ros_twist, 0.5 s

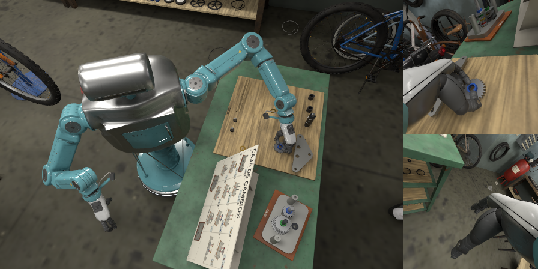R 425 -226 17, -10 0 -100, 100 0 -10, 96, tips 15 -12 123, 21 106 124, 4 106 125. L 343 566 13, 5 -20 -98, -97 -24 0, 9, tips 18 -30 106, 18 -63 107, 7 -44 71. Base. Camera 741 138 1026, -49 8 -87, 26 96 -6

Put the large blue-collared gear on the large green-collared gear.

right_twist: {linear: {x: 0.000, y: 0.000, z: 0.000}, angular: {x: 0.00, y: 0.00, z: 0.00}}
right_gripper: {position: 0.096}
right_thumb: {thumb_x: 0.000, thumb_y: 0.000, thumb_z: 0.000}
right_index: {index_x: 0.000, index_y: 0.000, index_z: 0.000}
right_middle: {middle_x: 0.000, middle_y: 0.000, middle_z: 0.000}
left_twist: {linear: {x: 0.000, y: 0.000, z: 0.039}, angular: {x: 0.00, y: 0.00, z: 0.00}}
left_gripper: {position: 0.000}
left_thumb: {thumb_x: 0.001, thumb_y: -0.005, thumb_z: -0.002}
left_index: {index_x: 0.002, index_y: 0.006, index_z: -0.001}
left_middle: {middle_x: 0.000, middle_y: 0.000, middle_z: -0.009}
cmd_vel: {linear: {x: 0.000, y: 0.000}, angular: {z: 0.000}}
